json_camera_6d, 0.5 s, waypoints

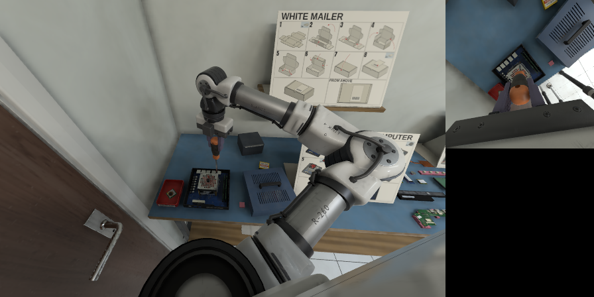R -26 -12 542, 1 71 71, 86 36 -36, 31. Base. Head -16 45. Camera 620, 0 -71 -71
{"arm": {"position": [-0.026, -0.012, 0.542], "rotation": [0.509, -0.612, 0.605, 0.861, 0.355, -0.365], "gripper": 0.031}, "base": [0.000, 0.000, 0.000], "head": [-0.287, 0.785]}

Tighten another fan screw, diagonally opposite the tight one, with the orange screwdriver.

{"arm": {"position": [-0.028, -0.011, 0.542], "rotation": [-0.596, -0.564, 0.572, 0.803, -0.428, 0.415], "gripper": 0.021}, "base": [0.000, 0.000, 0.000], "head": [-0.285, 0.785]}
